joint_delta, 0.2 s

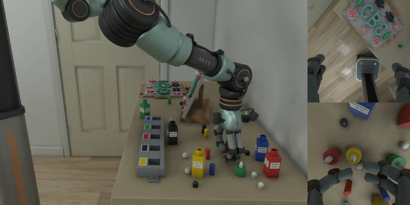R joints -7 38 68 43 -65 106, 335 -529 21, 0 0 -100, -51 -86 0, 19, tips 0 -19 130, 12 17 130, -12 17 131. L joints 35 -7 80 -6 -115 91, 578 187 287, 0 0 -100, 0 -100 0, 126, tips 0 75 145, 12 -74 147, -12 -74 147. Torso joints 930. Base. Camera -273 -887 420, 64 70 -33, 74 -68 0

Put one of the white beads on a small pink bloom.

R503498498496497499499t500500500i500500500m500500500 L500500499500500500500 B500500500
